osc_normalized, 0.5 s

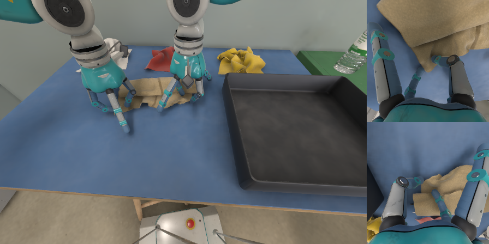R 451 -68 13, -1 0 -100, 82 57 -1, 27, tips 0 -20 123, 96 0 108, 0 20 123, -96 0 108. L 437 119 12, 0 0 -100, 32 -95 0, 25, tips 0 19 122, 93 0 111, 0 -20 123, -95 0 110. Base. Head -9 52. Camera 151 -11 278, 61 -9 -79, -15 -99 0

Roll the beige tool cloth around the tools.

[0.001, -0.001, -0.004, 0.000, 0.000, 0.000, 0.73, 0.000, 0.039, 0.000, 0.000, 0.000, 0.000, 0.000, -0.027, 0.006, 0.000, 0.000, 0.000, 0.000, 0.000, 0.000, 0.000, 0.000, 0.000, 0.75, 0.000, -0.032, 0.000, 0.000, 0.000, 0.000, 0.000, 0.030, -0.002, 0.000, 0.000, 0.000, 0.000, 0.000, 0.000, 0.000, 0.000]
